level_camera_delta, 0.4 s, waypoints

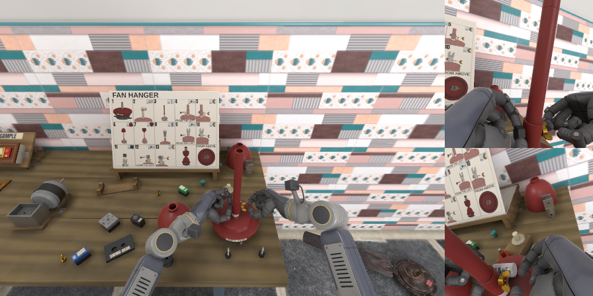R 81 532 404, -83 56 -1, 9 15 98, 7, tips 18 31 106, 18 62 108, 6 44 68, -10 40 61, -21 40 55. L 29 529 411, 82 51 25, -2 47 -88, 5, tips 18 -32 107, 21 -60 108, 6 -45 63, -10 -43 56, -22 -41 51. Base. Head 0 36. Camera 1378, 0 59 81, 100 0 0

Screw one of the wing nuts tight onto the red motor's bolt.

R500500503564487497499t500500500i500500500m500500506r500500503l500499504 L500501497463500502495t502485492i501516490m500500500r500500500l500500500
